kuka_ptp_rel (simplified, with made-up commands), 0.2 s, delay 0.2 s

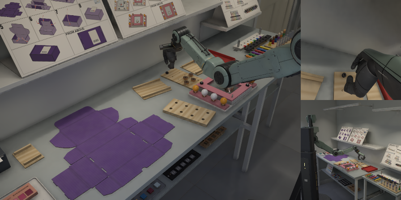R joints 53 47 60 -10 -71 15, 540 -635 856, 0 0 -100, 37 -93 0, 14, tips 22 33 128, 24 80 130, 8 52 89, -13 48 80. Torso joints 561. Base. Camera 459 813 1623, 11 -82 -57, -99 -12 -2

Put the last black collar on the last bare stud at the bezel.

PTP_REL {A1 -0.06, A2 0.06, A3 -0.42, A4 -0.07, A5 0.32, A6 0.14}
GRIP(13.7)
